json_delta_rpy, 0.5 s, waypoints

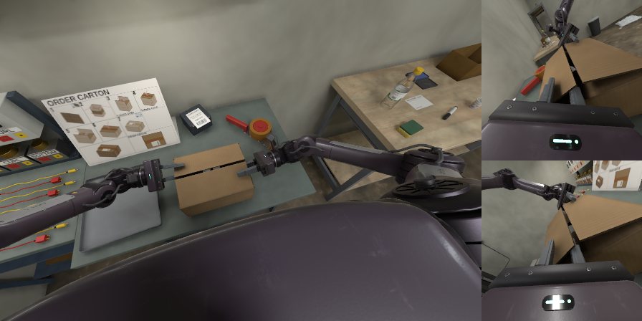R 390 -101 136, 0 99 -15, 83 -8 -55, 29. L 457 102 137, 0 -99 -16, -82 9 -56, 28. Base. Head -17 60. Camera 113 -20 716, 48 -15 -87, -30 -95 0

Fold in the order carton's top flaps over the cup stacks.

{"right": {"position": {"x": -8.3, "y": -1.7, "z": 5.4}, "rotation": {"roll": -2.7, "pitch": 3.0, "yaw": -1.3}, "grip": 0.64}, "left": {"position": {"x": 8.2, "y": 0.8, "z": 4.8}, "rotation": {"roll": 1.5, "pitch": -2.3, "yaw": -0.8}, "grip": 0.64}, "base": {"forward": -0.1, "left": 0.4, "turn_left": 0.0}}
